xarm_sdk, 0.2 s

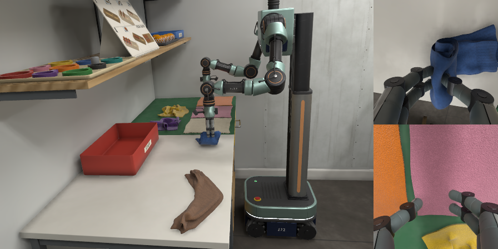R 483 -233 107, 0 0 -100, -1 100 0, 40, tips 0 -29 146, 12 28 147, -12 28 147. L 399 460 72, -1 7 -100, 9 -99 -7, 7, tips 0 15 146, 12 -10 147, -12 -8 148. Base. Camera 243 1912 630, 18 -93 -32, -98 -16 -7
right.set_servo_cartesian([482.7, -233.1, 107.3, -180.0, 0.0, -179.5])
right.set_gripper_position(267)
right.move_thumb(0.0, -28.8, 145.6)
right.move_index(11.5, 27.7, 146.7)
right.move_middle(-11.5, 28.1, 146.5)
left.set_servo_cartesian([399.4, 460.0, 72.5, -176.1, 0.3, 5.0])
left.set_gripper_position(45)
left.move_thumb(0.0, 15.2, 146.2)
left.move_index(11.5, -9.6, 147.4)
left.move_middle(-11.5, -7.6, 148.0)
base.move(0.0, 0.0, 0.0)

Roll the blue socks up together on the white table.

right.set_servo_cartesian([482.7, -233.1, 107.2, -180.0, 0.0, -179.5])
right.set_gripper_position(266)
right.move_thumb(0.0, -28.9, 145.6)
right.move_index(11.5, 27.6, 146.4)
right.move_middle(-11.5, 27.5, 146.2)
left.set_servo_cartesian([402.4, 449.4, 79.8, -168.3, 0.1, 8.1])
left.set_gripper_position(0)
left.move_thumb(0.0, 3.5, 142.1)
left.move_index(11.5, -2.2, 144.5)
left.move_middle(-11.5, 1.6, 144.2)
